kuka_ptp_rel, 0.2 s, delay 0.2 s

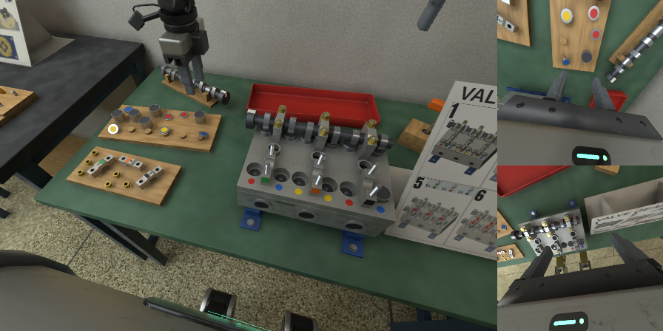R joints 128 33 -108 82 -60 98 -134, 468 -178 350, 0 0 -100, 0 -100 0, 110. L joints 111 36 -125 73 -66 74 -61, 541 262 153, 0 -2 -100, 100 0 0, 46. Torso joints 378. Base. Head 14 53. Camera 111 18 462, 58 15 -80, 25 -97 0

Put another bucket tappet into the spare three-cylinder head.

L: PTP_REL {A1 -2.75, A2 -0.69, A3 -0.17, A4 -1.53, A5 -0.87, A6 -1.98, A7 -0.39}
